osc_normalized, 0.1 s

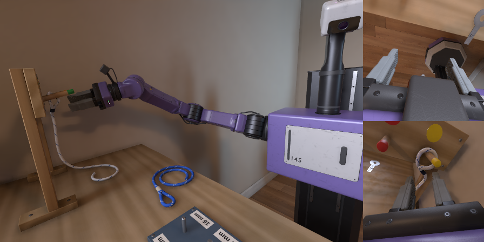R 704 -557 245, 94 -30 -18, -15 -81 56, 34. L 443 364 155, 0 0 -100, 0 -100 0, 94. Base. Camera 805 132 284, -62 -75 -21, -76 65 -8

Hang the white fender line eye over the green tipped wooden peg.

[0.064, -0.024, -0.020, 0.000, 0.000, 0.000, 0.27, 0.000, 0.000, 0.000, 0.000, 0.000, 0.000, -1.00, 0.000, 0.000, 0.000]
